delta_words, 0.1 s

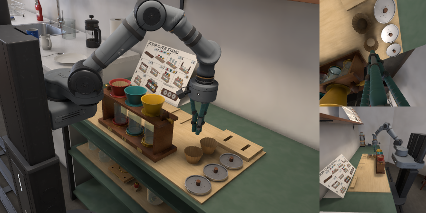R 170 564 918, -2 100 0, 90 1 -44, 9. Base. Camera 1500, 2 46 89, 100 -5 0

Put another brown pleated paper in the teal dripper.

R down 44 away 1 tipright 1 open 1 B500500500
